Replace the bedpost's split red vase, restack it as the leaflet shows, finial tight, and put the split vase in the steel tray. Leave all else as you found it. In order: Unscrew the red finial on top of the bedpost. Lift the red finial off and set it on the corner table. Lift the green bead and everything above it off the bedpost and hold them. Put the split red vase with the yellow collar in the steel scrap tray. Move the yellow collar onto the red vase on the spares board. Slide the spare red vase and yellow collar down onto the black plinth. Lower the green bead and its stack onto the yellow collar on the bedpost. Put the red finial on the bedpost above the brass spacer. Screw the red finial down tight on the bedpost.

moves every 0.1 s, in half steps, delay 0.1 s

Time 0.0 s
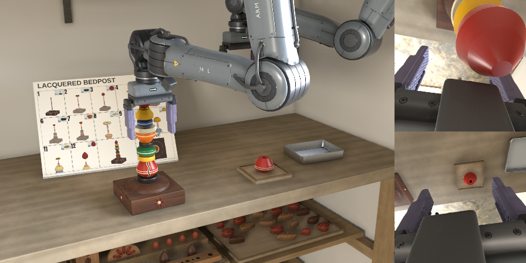C518 R531566607500600500590500543094e599533552 L470586530500600500590500543094e535541468

hold
R500496500 L500496500
R500482500e500482500 L500482500e500482500
R500466500e500464500 L500466500e500464500
R498454500e500456500 L500454500e500456500
R500500500e502496500 L500500500e500494498
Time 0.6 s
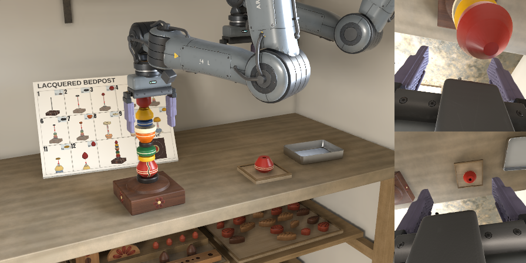C518 R531561607500600500590500543094e599529552 L470581530500600500590500543094e535537468

Re500520500 Le500518500
hold
hold
hold
hold
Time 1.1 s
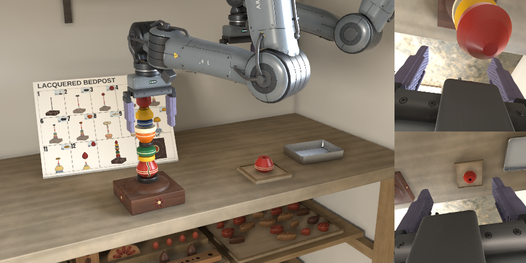C518 R531562608500600500590500543094e599529552 L470582530500600500590500543094e535537469

hold
Le487500484
Le480500475
Le480500477
L502500502500500500481e483500482
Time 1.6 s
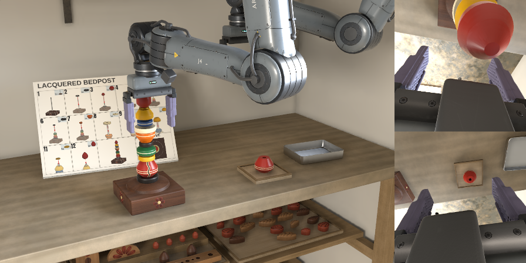C518 R531562607500600500590500543094e599529552 L470582530500600500590500543094e533537466

R500506498505496503500 L509498505502502500500e492500485
R499512492509490509500 L520498509502504502500e504498487
R500520486514484514500 L541496516504508501500e511496482
R499524484519480519500 L559492525506512501500e514494475
R499526482522478521500 L576490531509516503500
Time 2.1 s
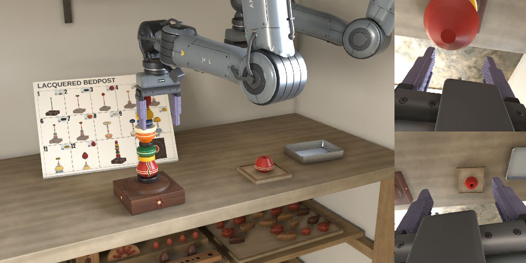C518 R531565605492599508586503551094e604532549 L477581533499600503592500538075e532537461

R499526482524478521500 L585490537509518503500
R497526482522478521500 L583490550509520503500
R497526482522476521500 L571488564509524503500
R497524480522478521500 L545488580506530501500
R499524480522478521500 L523490592502532500500
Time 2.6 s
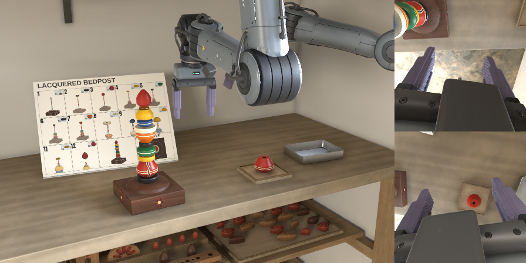C518 R530572600469592524572506569094e621537540 L497578547497599510598501519075e529536455

R499524482522478521500 L504490601500534500500
R497524480522478521500 L494492600498534498500
R497524478522476521500 L491492599498534498500
R499522480522478521500 L491492599498534500500
R499518484517482518500 L489492599498532500500
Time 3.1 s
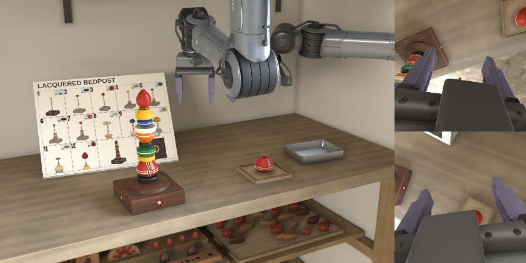C518 R530579594446578533554502584094e641537540 L498576574501600509599500487075e524539481

R500512488512488512500 L489492597498532500500
R499506494 L489492587498530500500
L493494570500524500500
L495496547500516500500
L498496529500510500500
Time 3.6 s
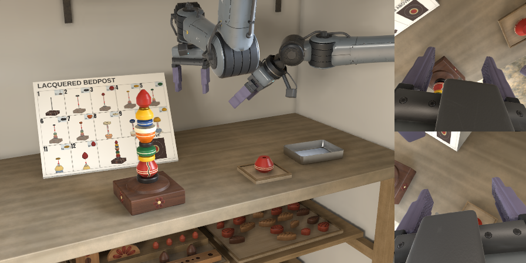C518 R530581592438571534548500588094e648536541 L495574597503600506592499461075e518533506

L500498514
hold
hold
hold
R500498500
R500490500e500490502 L500490500e498492498
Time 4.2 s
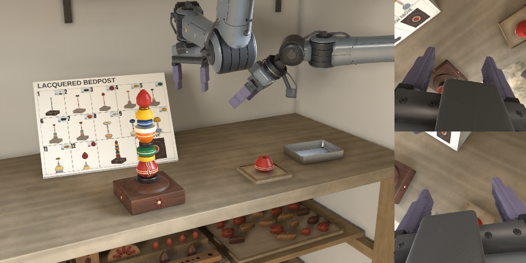C518 R530581592438571534548500588094e648536541 L495574599503600506591499458075e517532510

R500476500e500474502 L500474500e498476498
R500460502e500462502 L498460500e500462500
R500450500e500458502 L498450500e502458502
R500450500e500458500 L500450500e502458502
R500454500e500458500 L500456500e500458500
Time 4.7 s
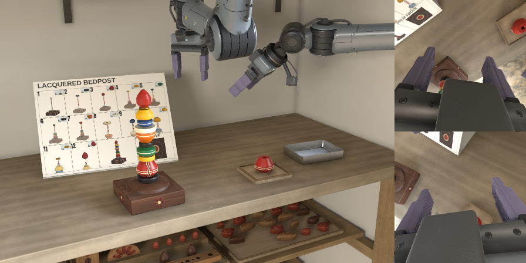C518 R530571592438571534548500588094e648529541 L495564599503600506591500458075e517525510

R500460500e500458500 L500462500e500458500
R500464500e500460500 L500464500e500460500
R500474500e498462500 L500472500e500462498
Re500478500 Le498480498
hold
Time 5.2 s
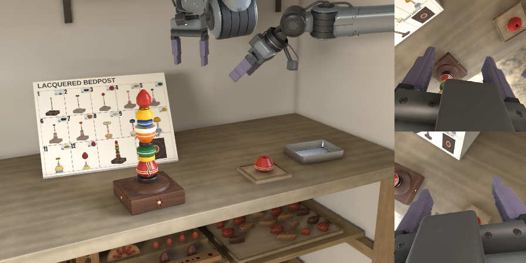C518 R530562592438571534548500588094e648518541 L495555599503600506591500458075e517513510

hold
hold
hold
B499501500
B495506500
B489515500
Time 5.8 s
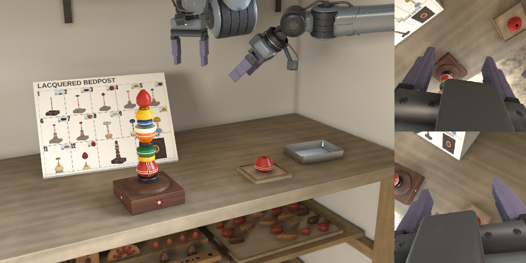C518 R530562592438571534548500588094e648517541 L495555599503600506591499458075e517513510

B481526500
B474535500
B468541500
B464546500
B463549500
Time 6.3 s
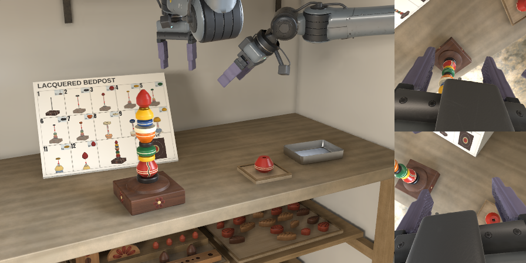C518 R520562572438571534548500588094e639517524 L485555580503600506591499458075e508513493

B463550500
B464548500
B466544500
B471538500
B477530499
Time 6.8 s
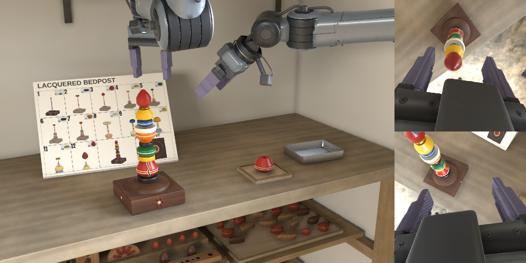C518 R504562543438571534548500588094e624517495 L469555550503600506591499458075e492513463

B484521499
B491511500
hold
hold
hold
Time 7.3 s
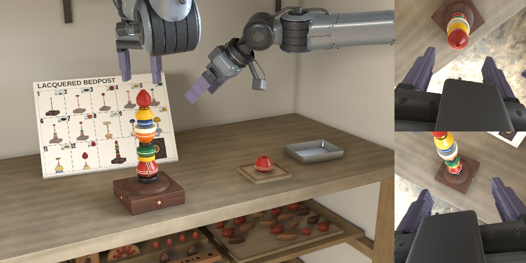C518 R500562534438571534548500588094e618517483 L465555542503600506591499458075e487513452

R498500498
hold
hold
hold
L501508504498504500487
L500518510494508503500
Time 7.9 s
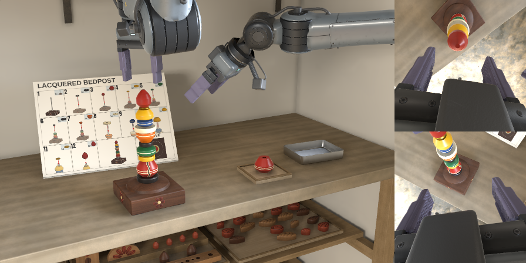C518 R500562535438571534548500588094e618517483 L465555542503600506591499458075e487513452

L498532514493514505500
L498544514493518505500
L499552508494518503500
L501552504498518502500
L500540502500514500500
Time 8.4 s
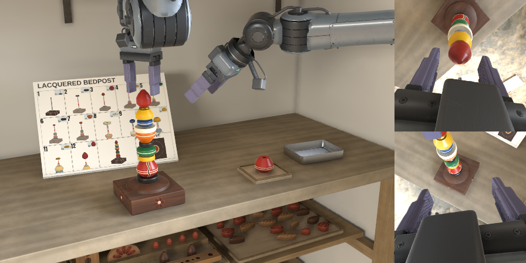C518 R500562535438571534548500588094e618517483 L465565545500600500584499446062e482510457

L500526500500508500500
L500512500
hold
hold
hold
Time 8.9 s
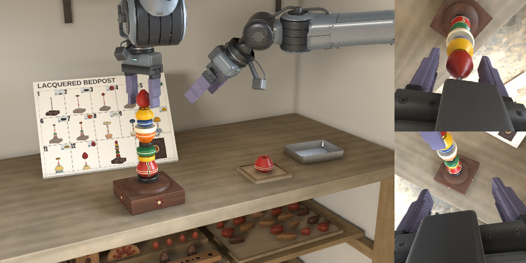C518 R500562535438571534548500588094e618517483 L465571545500600500580500440062e481510457

L500500500500500500460
L500500500500500500460
L500500500500500500460
hold
L500500500500500500460
L500500500500500500463
hold
